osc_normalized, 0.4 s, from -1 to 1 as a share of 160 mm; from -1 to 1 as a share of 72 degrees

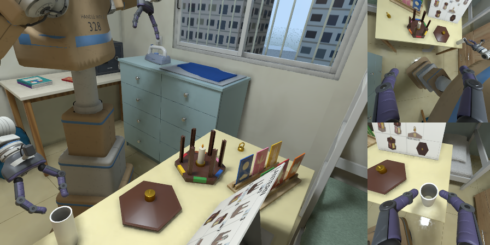R 125 -529 147, 69 -33 -64, -43 -90 0, 44, tips 0 -30 146, 0 30 146. L 263 100 521, 14 -47 -87, -55 -77 33, 126, tips 0 75 146, 0 -74 147. Base. Camera 437 -918 597, 2 89 -45, 100 2 7

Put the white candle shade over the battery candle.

[0.080, -0.044, -0.150, 0.000, 0.000, 0.000, -0.20, 0.000, -0.098, 0.001, 0.000, 0.098, 0.000, 0.000, 0.000, 0.000, 0.000, 0.000, 0.000, -1.00, 0.000, 0.000, 0.000, 0.000, 0.000, 0.000, 0.000, 0.000, 0.000]
